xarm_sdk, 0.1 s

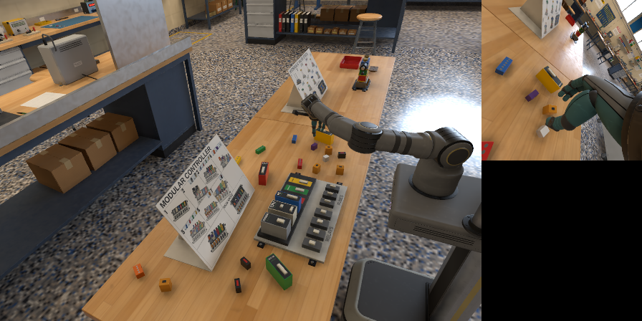R 520 -227 141, -1 1 -100, -23 -97 0, 46, tips 12 10 104, 17 68 105, 3 69 105. Base. Camera 270 982 889, 39 -70 -60, -90 -43 -7
arm.set_servo_cartesian([520.5, -227.3, 141.1, -179.8, 0.8, -13.2])
arm.set_gripper_position(485)
arm.move_thumb(12.1, 9.8, 103.9)
arm.move_index(17.4, 68.3, 105.0)
arm.move_middle(2.9, 68.5, 104.8)
base.move(0.0, 0.0, 0.0)

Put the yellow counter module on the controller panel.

arm.set_servo_cartesian([517.8, -302.0, 132.7, -180.2, 0.2, -15.7])
arm.set_gripper_position(488)
arm.move_thumb(12.2, 9.6, 103.9)
arm.move_index(17.3, 68.4, 105.0)
arm.move_middle(2.9, 68.6, 104.8)
